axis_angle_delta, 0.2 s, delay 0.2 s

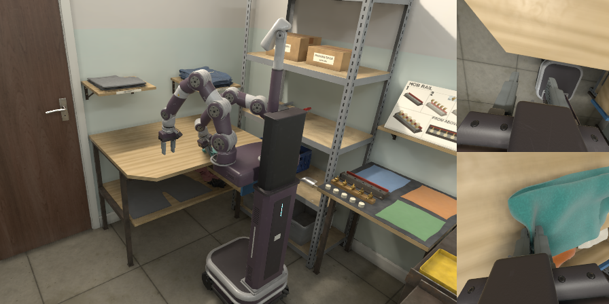R 447 -8 826, 5 -39 -92, 1 -92 39, 10. L 371 331 950, 5 0 -100, 0 -100 0, 45. Base. Camera -1087 1119 1744, 69 -58 -43, -62 -78 6

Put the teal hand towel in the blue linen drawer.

right position: 0.0 -0.8 2.3; rotation: 0.92 -0.34 0.19 3.0; gripper: 0.5
left position: 0.0 0.0 0.0
base: 0.0 0.0 0.0
